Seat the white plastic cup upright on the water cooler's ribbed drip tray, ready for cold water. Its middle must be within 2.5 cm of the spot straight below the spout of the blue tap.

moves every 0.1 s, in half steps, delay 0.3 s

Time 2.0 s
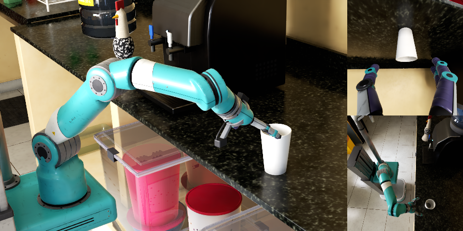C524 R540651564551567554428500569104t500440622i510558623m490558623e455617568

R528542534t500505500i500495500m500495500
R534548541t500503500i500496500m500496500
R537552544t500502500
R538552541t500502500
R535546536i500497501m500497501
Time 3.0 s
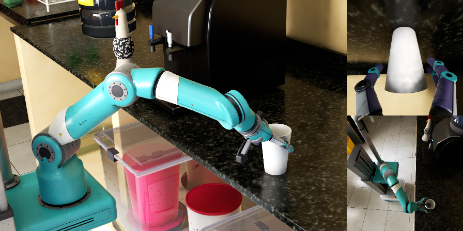C524 R555671580551568554428500569086t500449623i510549623m490549623e465623573

hold
Rt500505501i500497500m500497500
Rt500513500i500489500m500489500
hold
Ri500489500m500489500
Rt500504500i500496500m500496500
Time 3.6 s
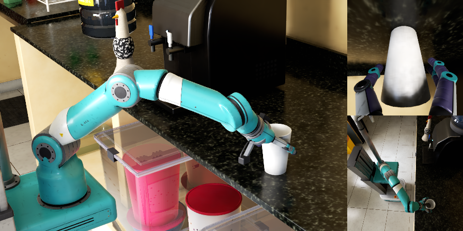C524 R556672581551567553428500569084t500451623i510549623m490549623e466624574

Rt500503500i500496500m500496500
Rt500505500i500496500m500496500
Rt500495500
Rt500499500i500498500m500498500
Rt500505500i500496500m500496500
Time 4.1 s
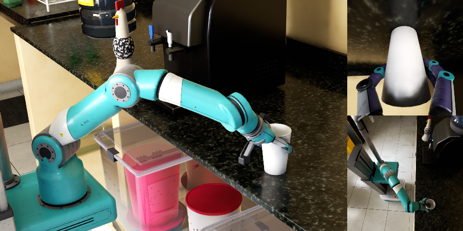C524 R555672581551567553428500569062t500462622i510537623m490538624e466624574

Rt500512499i500493499m500493499
Ri500492499m500492499
R500498500t500512499i500489499m500488499
R499486498t500512499i500489499m500488499
R499470498
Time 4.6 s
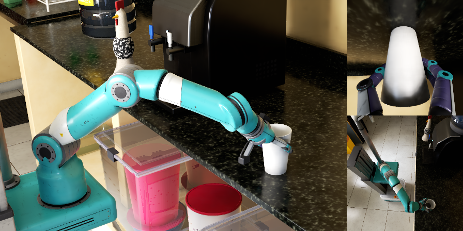C524 R555672581551567553428500569059t500462622i510535623m490536623e466624574

R495454495
R492446492
R489452489
R489466489
R494484491
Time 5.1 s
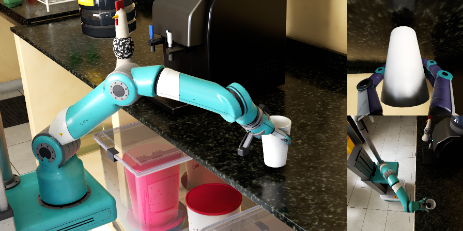C524 R554662580551568553428500569058t500462622i510534623m490534623e464622574

hold
R500500500
hold
R497498503
R486498516
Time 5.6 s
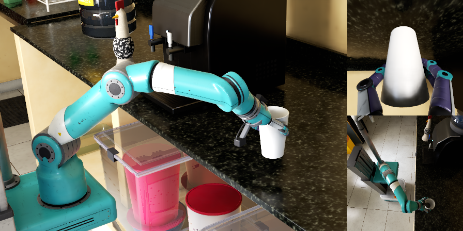C524 R553659578551567553428500569058t500462622i510534623m490534623e463621573

R470500533
R450500551501500498500
R434500563503498497500
R426500572505498496500
R425500574507498494500
R425500576507498494500
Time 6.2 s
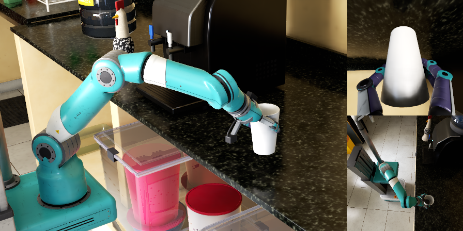C524 R543659589552566554428500569058t500462622i510534623m490534623e452610580

R425500576509498494500
R427502576511496493500
R427502576511496493500
R428502578509498494500
R428500580507498494500
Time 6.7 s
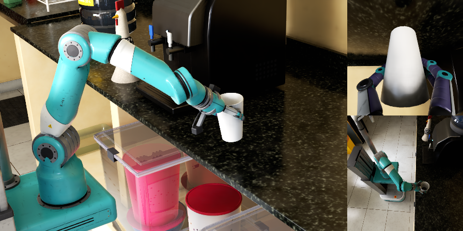C524 R524659608556558559427501569058t500462622i510534623m490534623e432599590

R431500581507496494500
R432502579505496496500
R433502580
R431500583
R433500582501496502500
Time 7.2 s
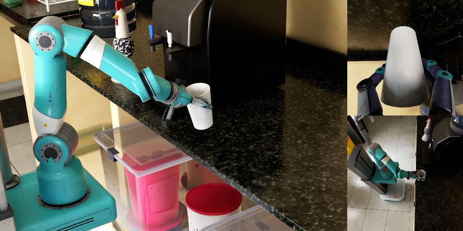C524 R505659630559551563426501568058t500462622i510534623m490534623e413596594

R436500584499496502500
R439500587495498505500
R439498589494498508500
R440498591494496508500
R440502591492496508500
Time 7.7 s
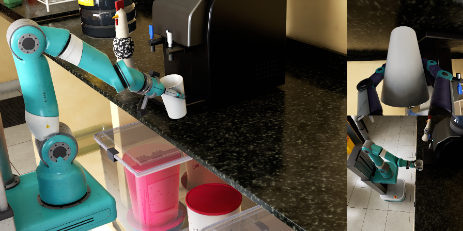C524 R484660654557553563426501567058t500462622i510534623m490534623e403597589

R442502592490498509500
R445500594492498508500
R448500591492496508500
R453500585492496508500
R464500566495498505500
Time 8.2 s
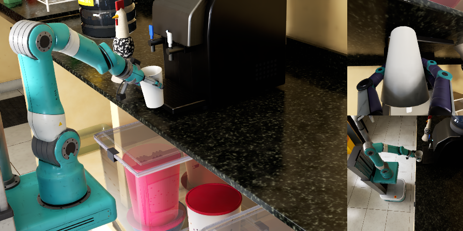C524 R468660679552562558425501566058t500462622i510534623m490534623e411596593

R475500546499498504500
R487500522
R498500507
R500500500500500500500
hold
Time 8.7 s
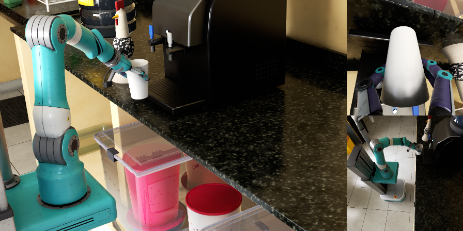C524 R460660694548568556424500565058t500462622i510534623m490534623e415597604

hold
R511500516
R520500534
R525502547
R527504553
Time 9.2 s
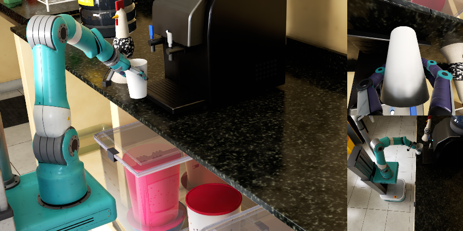C524 R460660695548568556424500565058t500462622i510534623m490534623e415597606

R528504557
R530502556
R530500548
R527502538
R519504526
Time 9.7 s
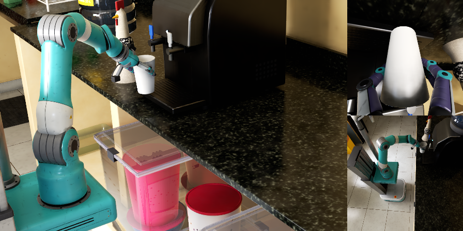C524 R468661710548568555424500565058t500462622i510534623m490534623e420601620

R512508515
R506512507
R502512501
R500508500
R500504500
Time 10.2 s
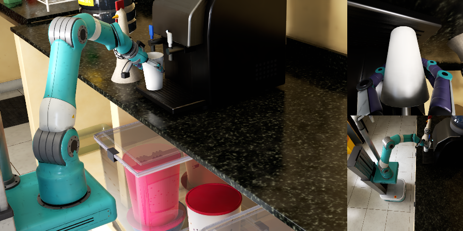C524 R472663716548568556424500565058t500462622i510534623m490534623e424604626

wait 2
Rt500506500i500495500m500495500
Rt500501500i500500501m500500501
Rt500498500i500502500m500502500
Rt500497500i500503500m500503500
Rt500496500i500503499m500503499
Rt500493500i500509500m500508500
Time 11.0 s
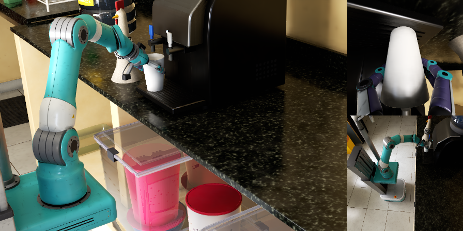C524 R473664716548567556424500565061t500460622i510535624m490536624e424604626

Ri500509500m500508500
Rm500507500
Rt500499500
hold
hold
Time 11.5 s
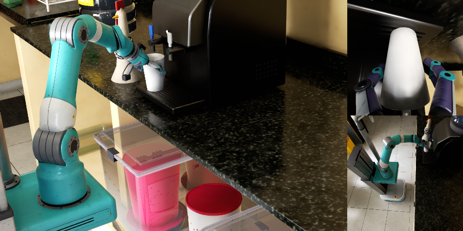C524 R473664716548568556424500565078t500453622i510545624m490545624e424604626

hold
R496498495t500492500i500508500m500508500
R488496485t500487500i500513500m500513500
R479492475t500489500
R473488468
R466482458t500498500
R457476449
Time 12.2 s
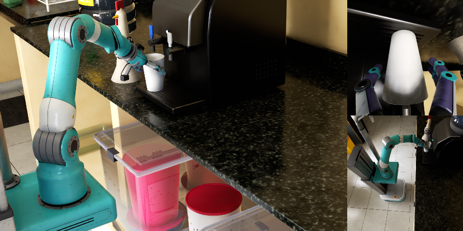C524 R469663712548567556424500565102t500442622i510557624m490558623e422603623

R454472446
R455468448
R464470458
R473478470
R485486481
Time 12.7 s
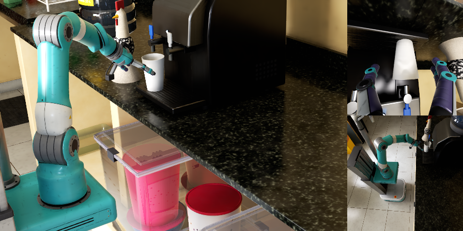C524 R459656700548567556424500565104t500440622i510558623m490559623e415597608

hold
hold
hold
R500500500
hold
